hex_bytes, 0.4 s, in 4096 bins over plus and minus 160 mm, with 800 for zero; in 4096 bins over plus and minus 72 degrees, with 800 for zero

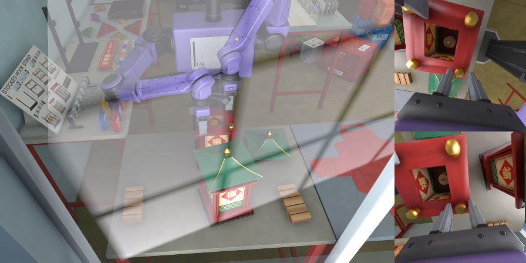R -10 760 813, 0 100 0, 12 0 -99, 38. L 96 742 929, 0 100 0, -6 0 100, 38. Base. Camera 971, -3 69 72, 100 4 0

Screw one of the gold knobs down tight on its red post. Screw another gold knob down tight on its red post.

8008008008008008009968027FE87F80080080099B800800800
